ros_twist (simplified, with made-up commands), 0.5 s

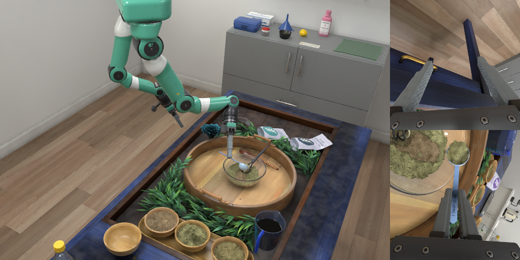R 317 -348 906, -24 -73 -64, -13 -63 76, 11. L 238 200 755, 48 0 -88, 0 100 0, 80. Base. Camera -253 -1595 1941, 26 79 -56, 96 -29 4

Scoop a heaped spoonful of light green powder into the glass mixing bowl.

right_twist: {linear: {x: -0.008, y: -0.015, z: -0.008}, angular: {x: -0.42, y: 0.37, z: 0.48}}
right_gripper: {position: 0.000}
left_twist: {linear: {x: 0.000, y: 0.000, z: 0.000}, angular: {x: 0.00, y: 0.00, z: 0.00}}
left_gripper: {position: 0.080}
cmd_vel: {linear: {x: 0.000, y: 0.000}, angular: {z: 0.000}}
